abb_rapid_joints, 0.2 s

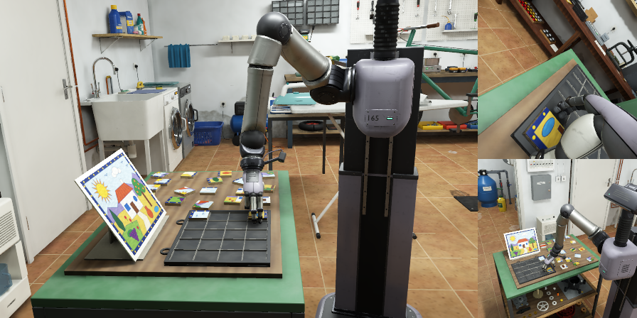R joints 135 22 -28 125 -62 32 15, 376 -302 832, -10 -3 -100, 96 26 -10, 64, tips 13 1 105, 20 77 106, 6 77 105, -8 34 55. Torso joints 770. Base. Camera 1337 -6 1266, -91 -32 -27, -33 94 -4
MoveAbsJ [134.8,22.2,-27.6,124.7,-62.0,32.2,15.1], vmax, fine, tool0;
g_MoveTo 63.6;
Set_thumb [12.6,0.9,104.8];
Set_index [20.3,76.8,105.5];
Set_middle [5.7,77.3,105.4];
Set_ring [-8.3,33.7,55.0];
Set_torso [770.5];
Set_base [0.0,0.0,0.0];

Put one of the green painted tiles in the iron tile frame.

MoveAbsJ [138.7,22.0,-29.1,126.3,-65.9,30.8,17.3], vmax, fine, tool0;
g_MoveTo 63.9;
Set_thumb [12.7,0.3,104.8];
Set_index [20.3,77.0,105.5];
Set_middle [4.7,78.0,105.4];
Set_ring [-8.3,34.0,54.3];
